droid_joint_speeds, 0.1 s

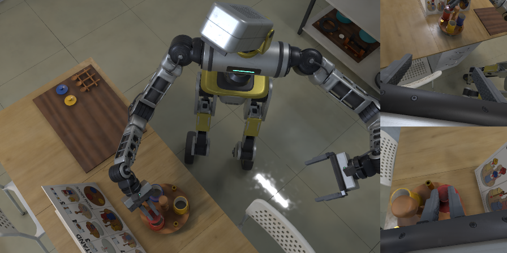R joints 30 29 -4 77 -113 75 -52, 580 -270 148, 50 58 -65, 76 -66 -1, 17. L joints 59 60 -31 93 -66 89 -43, 467 249 380, 16 -75 -65, -97 -24 3, 110. Torso joints 432. Base. Camera 864 -127 1511, -43 -3 -90, -10 99 2

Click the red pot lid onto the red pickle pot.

[0.04, -0.02, -0.03, -0.04, -0.02, -0.02, 0.01, 1.00, 0.00, 0.00, 0.00, -0.01, 0.00, 0.00, 0.00, 0.00, 0.000, 0.000, 0.000, 0.00]
